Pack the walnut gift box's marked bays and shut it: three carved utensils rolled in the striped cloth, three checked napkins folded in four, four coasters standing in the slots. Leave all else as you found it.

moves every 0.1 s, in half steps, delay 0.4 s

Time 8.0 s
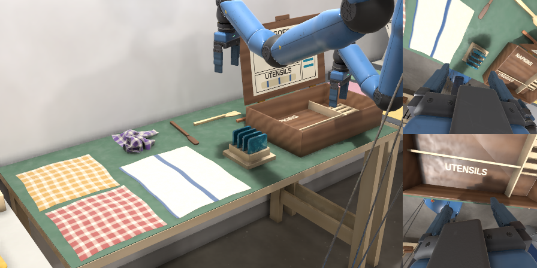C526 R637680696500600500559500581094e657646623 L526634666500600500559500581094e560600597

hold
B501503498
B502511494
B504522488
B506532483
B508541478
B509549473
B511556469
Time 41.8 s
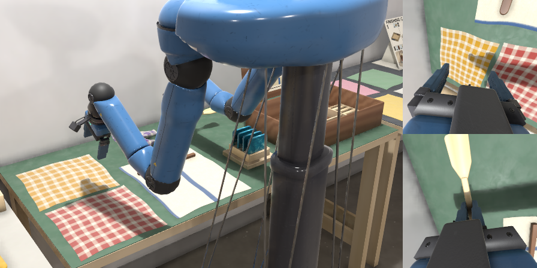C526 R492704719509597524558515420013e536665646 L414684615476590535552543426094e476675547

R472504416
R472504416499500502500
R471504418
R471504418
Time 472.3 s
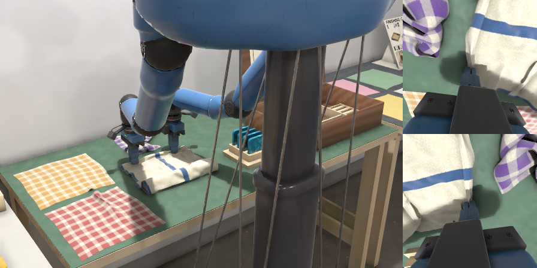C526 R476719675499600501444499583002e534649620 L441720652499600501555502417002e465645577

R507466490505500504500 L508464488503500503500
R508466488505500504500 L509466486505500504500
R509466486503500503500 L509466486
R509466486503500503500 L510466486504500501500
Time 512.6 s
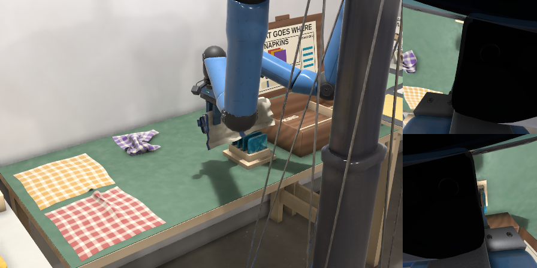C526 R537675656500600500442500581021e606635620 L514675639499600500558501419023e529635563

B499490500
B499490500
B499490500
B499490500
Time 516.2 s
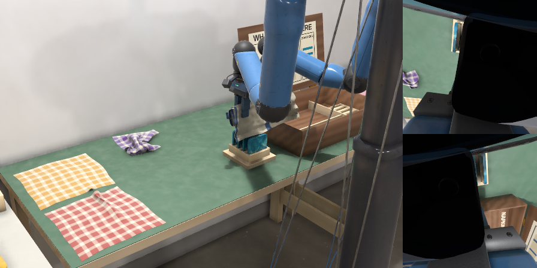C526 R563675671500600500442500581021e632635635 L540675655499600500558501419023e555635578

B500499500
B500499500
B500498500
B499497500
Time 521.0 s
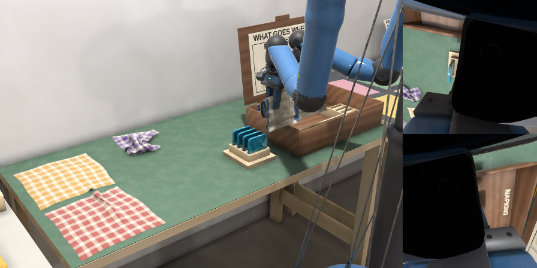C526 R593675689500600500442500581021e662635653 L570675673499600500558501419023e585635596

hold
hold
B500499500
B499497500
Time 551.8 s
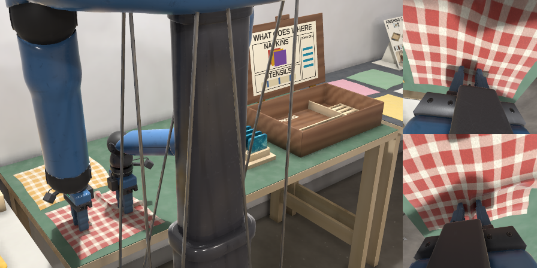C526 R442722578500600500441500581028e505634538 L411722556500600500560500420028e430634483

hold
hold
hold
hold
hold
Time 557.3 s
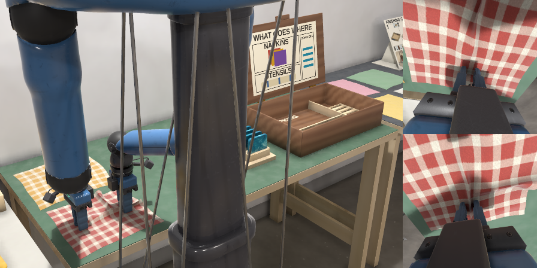C526 R442722578500600500441500581019e505634538 L411722556500600500559500419019e430634483

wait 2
R500502500500500500495 L500500500500500500495
hold
R500502500500500500497 L500500500500500500497
hold
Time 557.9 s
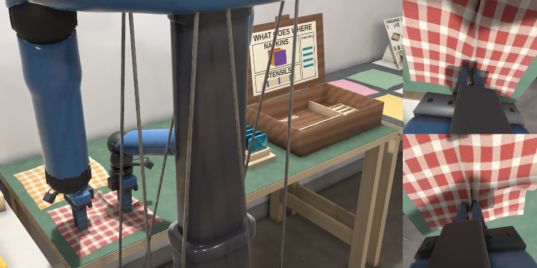C526 R442722578500600500441500581014e505634538 L411722555500600500559500419014e430634483

R501502498500500500497 L500500500500500500497
hold
hold
R502502501
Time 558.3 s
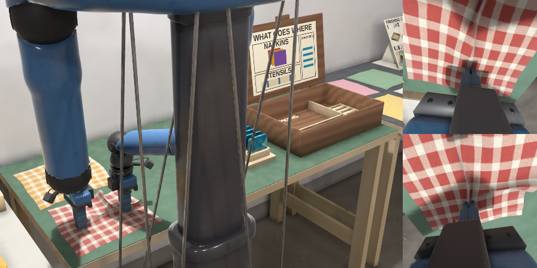C526 R442722578500600500441500581003e505634538 L411722555500600500559500419002e430634483

hold
R503502499498500499504
hold
R500502500
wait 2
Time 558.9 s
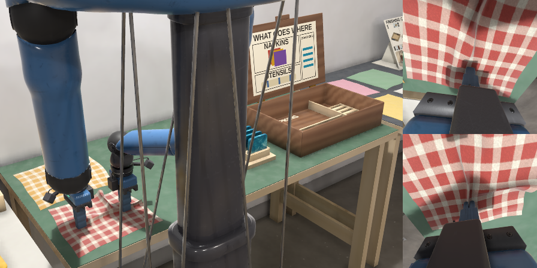C526 R442722578499600500441499581002e505634538 L411722555500600500559500419000e430634483

hold
hold
L500498500500500500514
L500496500498500499512
L500492500
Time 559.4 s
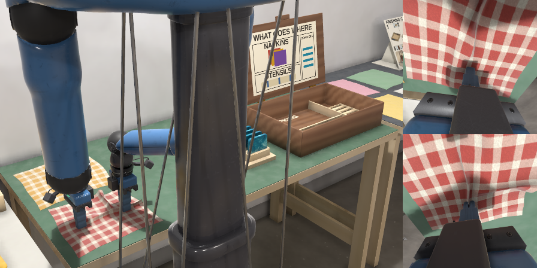C526 R442722578500600500441500581002e505634539 L411722555500600500559500419000e430634483

L499490502500500500516
L499490502
L498488506500500500523
L495492509
L492496512500500500516
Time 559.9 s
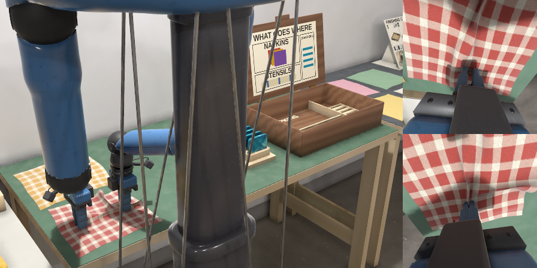C526 R442722578500600500441500581002e505634539 L411721555500600500559500419014e430634483

L492500512
L493500510
L494506506
L497512503
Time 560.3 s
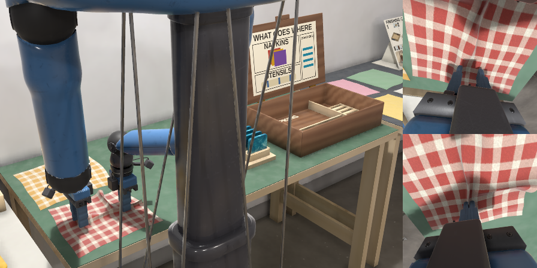C526 R442722578500600500441500581002e505634539 L411719557500600500559500419042e429634484

L499512502
L500510500
L499508502
hold
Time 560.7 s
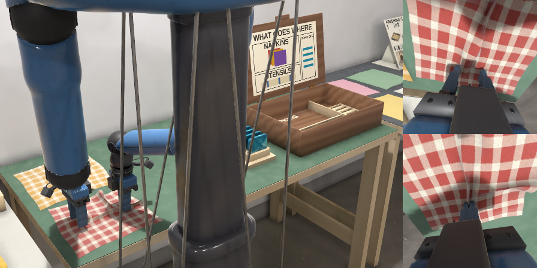C526 R442722578500600500441500581002e505634539 L409720559500600500559500419046e429634486

L500502500
hold
hold
L501502498498500499494
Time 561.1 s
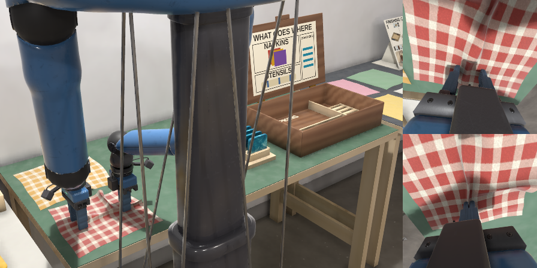C526 R442722578500600500441500581002e505634539 L409722559500600500559500419046e428633488

L501502496
hold
L503502497500500500494
L504502495
L504502495500500500494
hold
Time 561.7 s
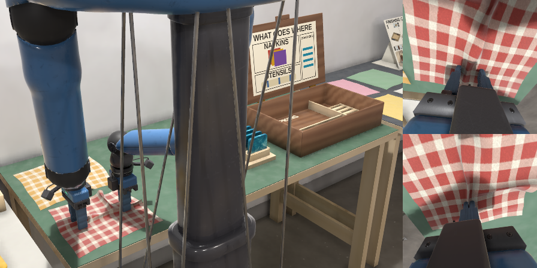C526 R442722578500600500441500581002e505634539 L409722559500600499559499419040e428633488

L501502498498500499494
L503502497
L503502497500500500494
hold
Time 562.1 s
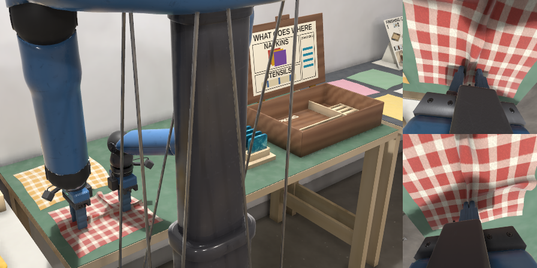C526 R442722578500600500441500581002e505634539 L410722558500600500559500419029e429633487

L501502496500500500494
L504502495
L504502495498500499497
hold
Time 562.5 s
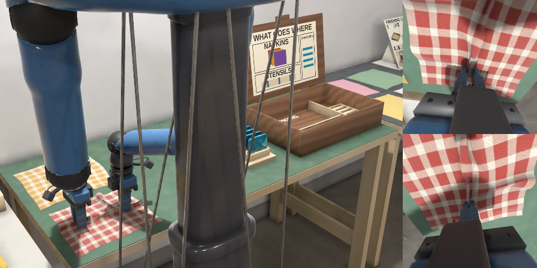C526 R442722578500600500441500581002e505634539 L410722558500600500559500419017e429634486

L501502496500500500497
hold
L500502500500500500497
L500502500
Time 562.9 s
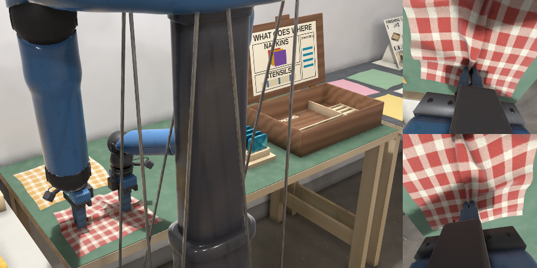C526 R442722578500600500441500581002e505634539 L411722557500600499559499419009e429634485

hold
L500502500500500500504
hold
hold
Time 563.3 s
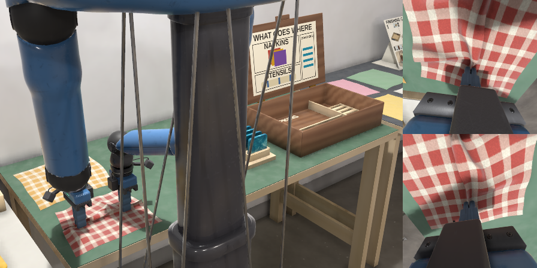C526 R442722578500600500441500581002e505634539 L411722556500600500559500419002e429634485

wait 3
R502496501 L500498500
R502490501 L500492500
R499480502 L500480500
R499472502 L498470499500502500500
R499464502500502500500 L498462499
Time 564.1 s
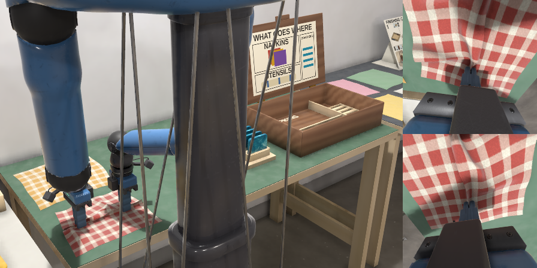C526 R442722578500600500441500581002e505634539 L411722556500600500559500419002e429634485

R499460502 L497460501
R499460504501502498500 L495460503500502500500
R498460508 L494458505
R495460509 L494460506
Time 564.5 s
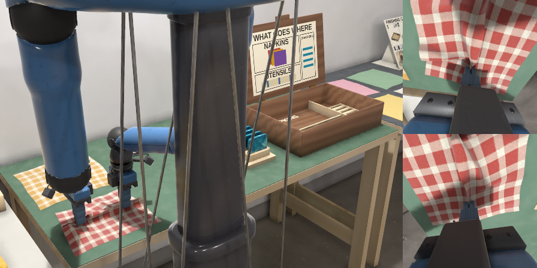C526 R442718578500600500441500581002e506634538 L411718557500600500559500419002e430634483

R495460511 L493460508
R494460513 L491460510
R492460512 L490460512
R491464514 L490462514
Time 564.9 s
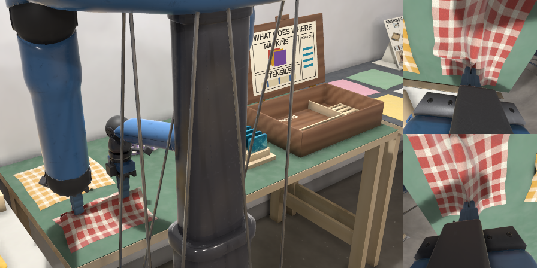C526 R441709579500600500442500581002e508635537 L410709557500600500558500418002e430635481

R491468516 L487466515499500502500
R486470519502500501500 L484470518
R484472524 L483472522501500503500
R483476528504500501500 L480476525503500503500
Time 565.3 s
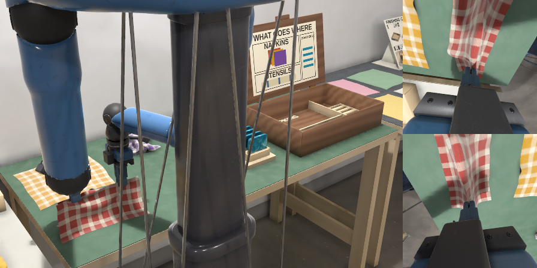C526 R440700582500600500442500581002e506634538 L409700560500600500558500418002e429634483

R480480530505500504500 L479480529505500504500
R478484531505500504500 L477484528503500503500
R477484533 L476484530503500503500
R480486530504500501500 L476484530503500503500
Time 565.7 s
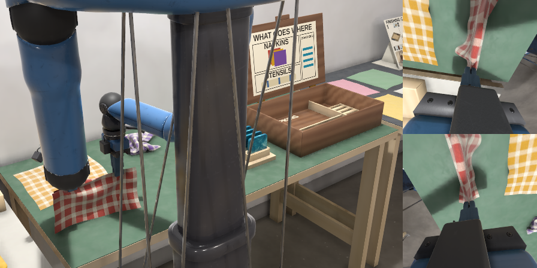C526 R437693586499600500442499581002e503633541 L406693564500600501558501418002e428633487

R482488526506500502500 L480488525503500503500
R488492519 L486492517503500503500
R495494511 L493494510
R499496504
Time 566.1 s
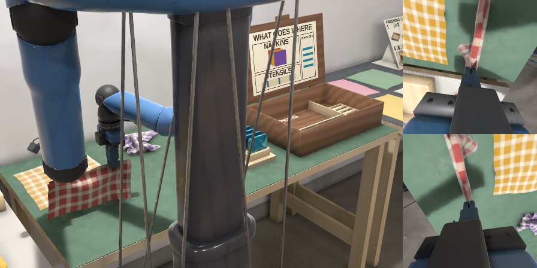C526 R432689593497600503442496581002e499632544 L401689570498600504558504418002e426632492

L498500499
hold
hold
hold
